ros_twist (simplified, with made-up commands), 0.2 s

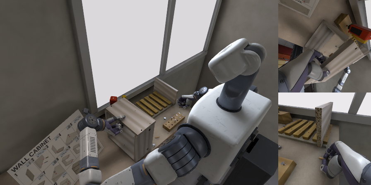R 465 -461 -2, 4 53 -85, 100 -7 0, 0, tips 17 36 106, 19 54 108, 6 43 69, -10 41 61, -21 40 55. L 480 106 252, -16 -99 0, -1 0 100, 23, tips 15 -27 125, 23 -65 125, 6 -65 125, -10 -40 66, -21 -39 60. Base. Camera -71 545 1031, 54 -55 -64, -69 -73 4

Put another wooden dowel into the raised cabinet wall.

right_twist: {linear: {x: 0.000, y: 0.000, z: 0.015}, angular: {x: 0.00, y: 0.00, z: 0.00}}
right_gripper: {position: 0.000}
right_thumb: {thumb_x: 0.000, thumb_y: 0.000, thumb_z: 0.000}
right_index: {index_x: 0.000, index_y: 0.000, index_z: 0.000}
right_middle: {middle_x: 0.000, middle_y: 0.000, middle_z: 0.000}
right_ring: {ring_x: 0.000, ring_y: 0.000, ring_z: 0.000}
right_little: {little_x: 0.000, little_y: 0.000, little_z: 0.000}
left_twist: {linear: {x: 0.000, y: 0.000, z: 0.000}, angular: {x: 0.00, y: 0.00, z: 0.00}}
left_gripper: {position: 0.016}
left_thumb: {thumb_x: 0.001, thumb_y: -0.037, thumb_z: -0.007}
left_index: {index_x: 0.000, index_y: 0.026, index_z: 0.000}
left_middle: {middle_x: 0.000, middle_y: 0.021, middle_z: 0.000}
left_ring: {ring_x: 0.000, ring_y: 0.000, ring_z: 0.000}
left_little: {little_x: 0.000, little_y: 0.000, little_z: 0.000}
cmd_vel: {linear: {x: 0.000, y: 0.000}, angular: {z: 0.00}}
